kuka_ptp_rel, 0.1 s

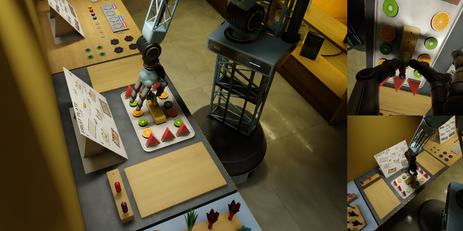R joints 16 30 -6 128 5 26 -6, 513 -174 143, -6 1 -100, 95 -32 -6, 16, tips 0 -21 176, 30 105 171, 0 19 178, -30 106 171. Torso joints 575. Base. Camera 1249 510 1129, -52 -41 -75, -61 79 0

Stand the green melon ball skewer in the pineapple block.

PTP_REL {A1 0.06, A2 0.48, A3 0.09, A4 -0.02, A5 0.07, A6 -0.45, A7 -0.04}
GRIP(1.6)
